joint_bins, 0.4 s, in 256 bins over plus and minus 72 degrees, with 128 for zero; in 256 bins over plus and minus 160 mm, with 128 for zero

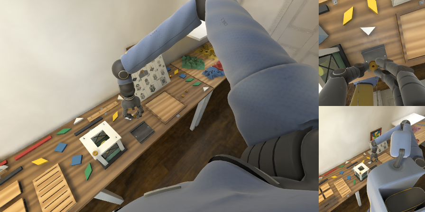R joints 101 24 -126 113 -58 -2 -95, 657 -90 186, 0 -1 -100, -1 -100 1, 12, tips 0 -18 176, 15 18 178, -15 16 178. Torso joints 890. Base. Camera 129 -37 900, 58 -26 -77, -40 -91 0

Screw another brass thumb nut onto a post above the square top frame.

136 119 129 137 130 132 85 1 128 128 128 128 128 128 128 128 128 129 128 128 128
